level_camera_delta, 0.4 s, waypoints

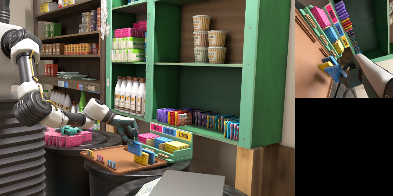R -50 342 1377, 47 85 -24, 77 -26 58, 5, tips 15 32 124, 16 60 125, 6 44 68, -10 40 60, -21 39 54. Base. Camera 1087, 0 11 99, 100 -2 0

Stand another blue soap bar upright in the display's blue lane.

R534476574505501494495t501515495i502487496m500500497r500501498l500502497 B500500500
